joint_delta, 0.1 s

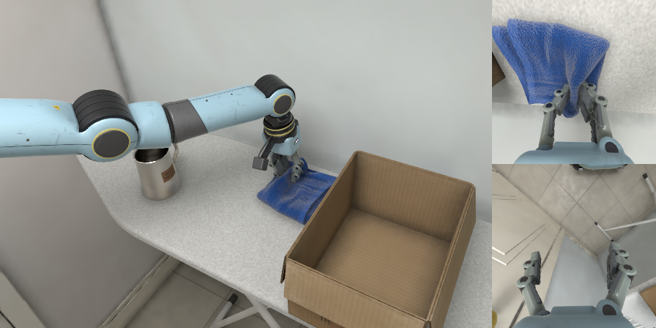R joints 30 0 86 0 -115 0, 516 -241 925, 0 0 -100, 0 100 0, 104. L joints 61 16 24 8 -77 29, 659 422 908, 14 3 -99, -69 72 -7, 8. Torso joints 530. Camera 463 -265 1568, 11 75 -65, 97 -21 -9

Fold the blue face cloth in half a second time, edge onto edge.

R500500499500500500500 L525497448496527481496
